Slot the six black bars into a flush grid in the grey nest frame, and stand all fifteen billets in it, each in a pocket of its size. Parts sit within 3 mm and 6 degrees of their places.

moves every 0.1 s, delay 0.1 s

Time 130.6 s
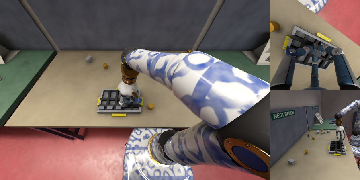C555 R487612314484597484401484503017t500485644i515508646m484508645e535525257 E500555

R504509498
R502505500t500505498i486496493m513496494
hold
R500500500
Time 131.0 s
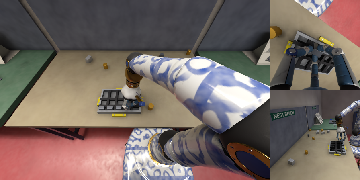C555 R488616313485597483401485503017t500485645i515508645m484508645e535525257 E500555

Ri486497493m514496494
hold
hold
R500501501499501501500
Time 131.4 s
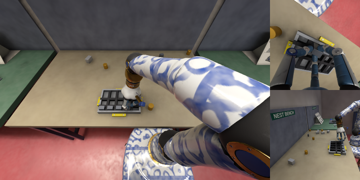C555 R488616313485597483401485503017t500485645i514508645m484508646e535525257 E500555

R500503501499501503500
R500504501
R501503500m515496493
R502502502
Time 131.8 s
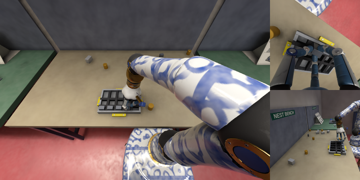C555 R488617313482597482402482504017t500486645i514508645m484508646e535525258 E500555

R503501503t500504498
hold
R501501500
R499502498504500497500
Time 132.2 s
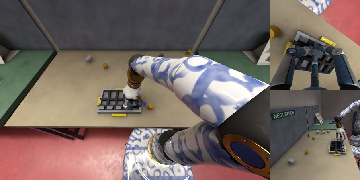C555 R489618314482597482402482504017t500485645i515508645m484509646e535525259 E500555

R497502497508500494500
R496502496510500492500
R496502495511500491500
R497501496508500493500
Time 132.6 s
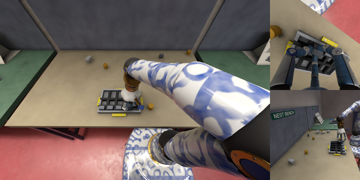C555 R488619313489599492401490502017t500485645i515508645m484509646e535525255 E500555

R498500497505500496500
R499500499i485496493
Rm515496493
R500500500t500503499
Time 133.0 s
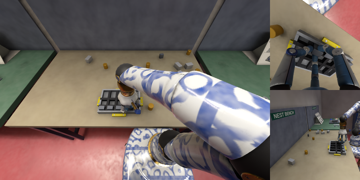C555 R487620312496600500400496502017t500486645i515508645m484509646e535526253 E500555

hold
hold
hold
R500501499503500500500
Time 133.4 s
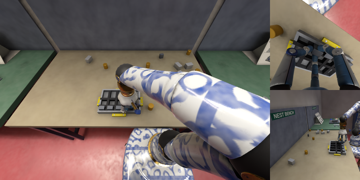C555 R487620312496600500400496502017t500485645i515508645m484509646e535526253 E500555

R500504498505500500500
R500505498
R501506500t500503499i489497495m512497495
R500504500t500501500i496499499m504499499
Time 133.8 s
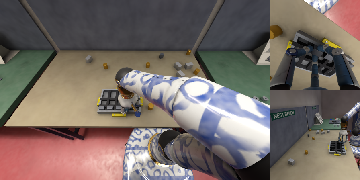C555 R487622312496600504400496502017t500485645i515508645m484509646e536526251 E500555

R500502500t500499500i501500500m499500500
Ri501501500m499501500
R500500500
R500497500
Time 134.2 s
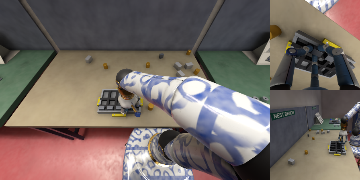C555 R487623312496600504400496502021t500484645i516509646m482509646e536526252 E500555

R500493500t500498500i501501500m499501500
R500491500t500496500i503502500m497502500
R500492500m497502499
R500495500t500496500m498501500
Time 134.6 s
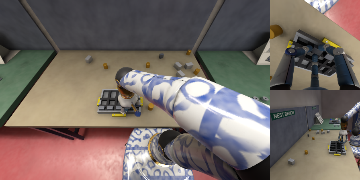C555 R487620312496600504400496502025t500482645i518510646m480511646e536526250 E500555

Rt500496501i502501500
Rm500501501
Rt500497501
Ri501501501
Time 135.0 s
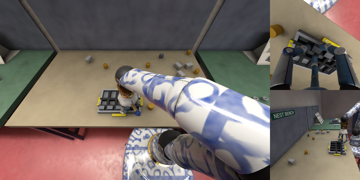C555 R487619312496600504400496502031t500477646i520511646m479512647e536526250 E500555

R500496500
R500491500
R500489500
R500491500
R500494500
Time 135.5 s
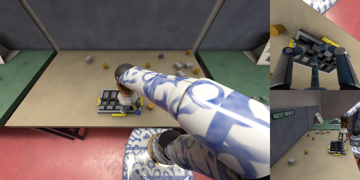C555 R487616311496600504400496502032t500476646i521512647m479512647e537526248 E500555

hold
hold
hold
B500496500
B501486499
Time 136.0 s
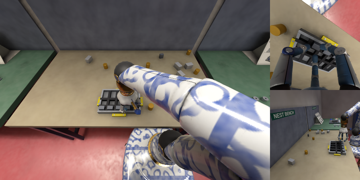C555 R487615311496600504400496502032t500476646i521512647m479512647e537526248 E500555

B501472499
B501461498
B501455498
B501457498
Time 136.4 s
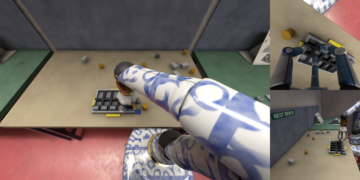C555 R487615311496600504400496502032t500476646i521512647m479512647e540526248 E500555

B501464499
R499500500 B500476499
hold
hold
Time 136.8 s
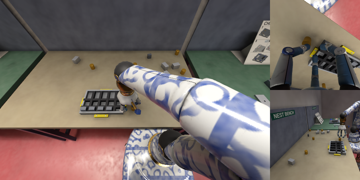C555 R487615311496600504400496502032t500476646i521512647m479512647e536526248 E500555

hold
hold
hold
hold
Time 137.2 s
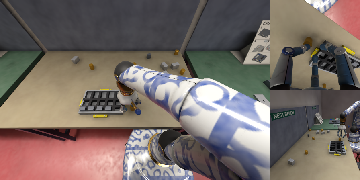C555 R487615311496600504400496502032t500476646i521512647m479512647e537526248 E500555

hold
R502495506
R504491514t500497500i502501500m498501500
R509489528501500500500
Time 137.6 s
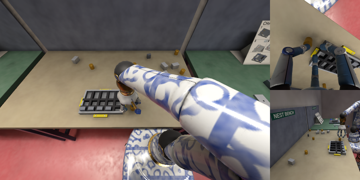C555 R488614313496600504400496502032t500476646i521512647m479512647e537526249 E500555

R514490540502501500500m498501500
R517492550503501500500
R518493556503501500500
R519495558503501499500
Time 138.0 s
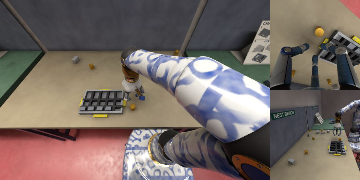C555 R493610328496600506400496502037t500473646i523513647m477513647e534525257 E500555

R520496559503501499500
R520497559504501500500
R519498559504501500500
R519499560504501500500
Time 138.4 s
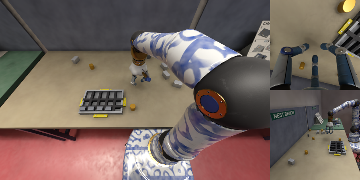C555 R502608356497599510400496504037t500473646i523513647m477513647e531526278 E500555

R520500560504501500500
R520501559504501500500
R519501560504501499500
R519502561504501499500
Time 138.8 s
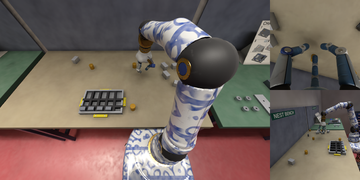C555 R511608381497599514400497505037t500473646i523513647m477513647e530532297 E500555

R520503560505501500500
R520503560505501500500
R519504559504501500500
R519506560504501500500
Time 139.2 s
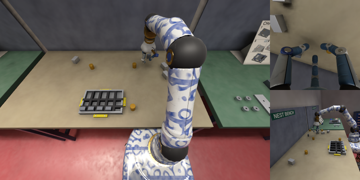C555 R519609406498598518400497506037t500473646i523513647m477513647e531543317 E500555

R519508559504501500500
R517508550504501500500
R513509539504501500500
R509509528505501500500
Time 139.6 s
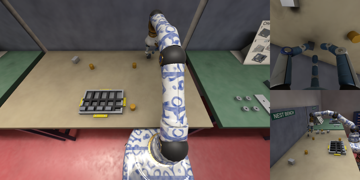C555 R526612428499598521400497507037t500473646i523513647m477513647e533564335 E500555

R505510520505500500500
R503507511504500500500
R501504505
R500501502
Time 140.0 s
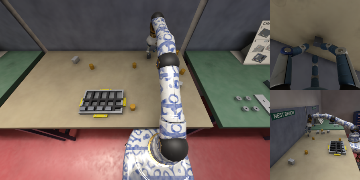C555 R529616435499597526400497507037t500473646i523513647m477513647e533569338 E500555

hold
hold
hold
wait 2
R499502499500490497500
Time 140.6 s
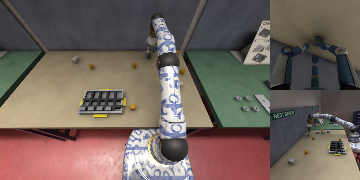C555 R528616435499596527400497507037t500473646i523513647m477513647e533569339 E500555

R499505499499480495500
R499509500498480495500
R500513500498486496500
R499515500498493498500
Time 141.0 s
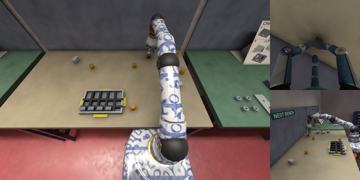C555 R528619435499597525401503484037t500473646i523513647m477513647e533571339 E500555

R499514500t500502500i497498500m503498500
R500511500t500508500i492496500m507496500
R500506499t500511500i490494500m510494500
Rt500511501i495497500m505497500
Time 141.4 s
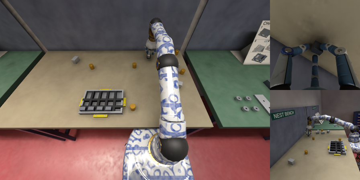C555 R528624435499597523402504480029t500477646i519511647m481511647e534571340 E500555

R500502500t500504500i497498499m501499499
Ri496498498m504498498
Rt500504497i490495496m510495496
Rt500508495i486493493m515492493
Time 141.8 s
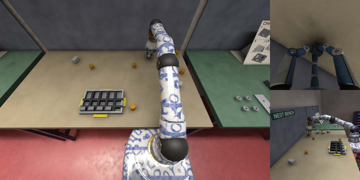C555 R528625435499597523402504480021t500483647i516509647m482509647e533571340 E500555

hold
hold
R500491500m514495494
R500482499i486494493m515495493
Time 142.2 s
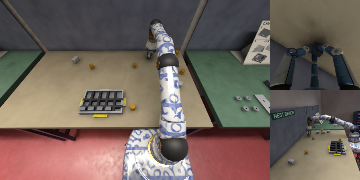C555 R528625435499597523402504480017t500485645i515507646m484507646e533572340 E500555

R496473490i485495493
R490469479499501501500
R483473462498501501500t500507497i484495492m515494492
R479483450497502501500
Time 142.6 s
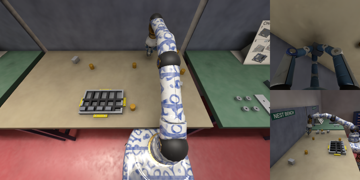C555 R525614429499597523402503481016t500486645i515506646m484507646e533559332 E500555

R476488443497503501500m516494492
R475491443496503502500
R475493443496502502500i484496492
R476494443496502501500t500506497
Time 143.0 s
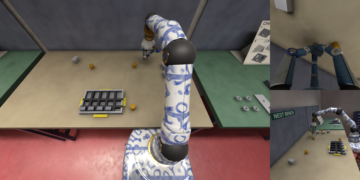C555 R515610406497598519401500485016t500486645i515507646m484507646e531539312 E500555

R475495442496502501500
R475496443496503502500
R476497444496503502500
R476497444496502502500
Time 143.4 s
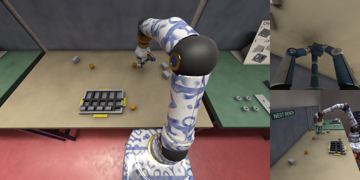C555 R505608382496599516401498489016t500486645i515507646m484507646e530530293 E500555

R475498444496502502500
R475499445496503502500
R475499444496503502500t500505498i483496492m516495492
R475500444496502502500
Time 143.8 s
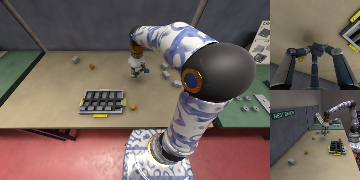C555 R494608358494599512400494493016t500486645i515507646m484507646e530526276 E500555

R475501444496502502500
R475501444496503502500
R475502444496503502500
R476504446496502502500
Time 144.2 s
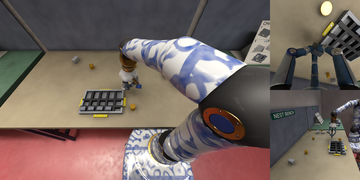C555 R484609334491599509400492497016t500486645i515507646m484507646e533525261 E500555

R480505455496502502500m517496492
R484505464
R488505474i483497492
R491505481
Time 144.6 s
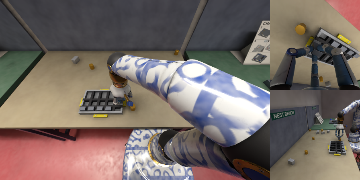C555 R477611317490599506401490500016t500486645i515507646m484508646e534525255 E500555

R494505490
R497503495499500501500t500504498
R499501499
hold
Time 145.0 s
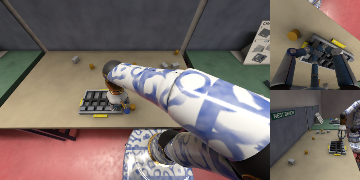C555 R474614312489599505401489500016t500486645i515507646m484508646e535525253 E500555

hold
hold
hold
R500500500496501502500
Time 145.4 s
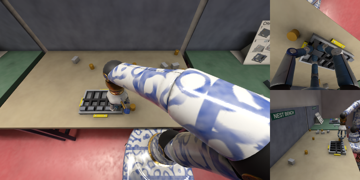C555 R474614312489599504401489500016t500486645i515507646m484508646e535525254 E500555

R501502501492502505500i482497492
R501505501491502506500
R501506501492502506500
R500504501495501504500t500503499
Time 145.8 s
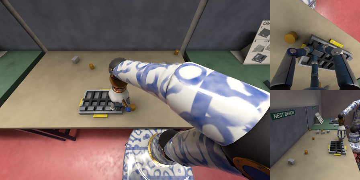C555 R474616312481598494402482505016t500486645i515508647m484508646e534525257 E500555

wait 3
Rm517496492
hold
hold
R501501500499499500500i482497491
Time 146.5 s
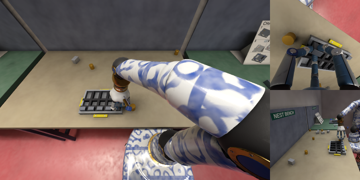C555 R474616312480598492402481505016t500486645i515508647m484508646e534525258 E500555

R502502500499498501500
R502503500
R501503500500499500500
R501502501
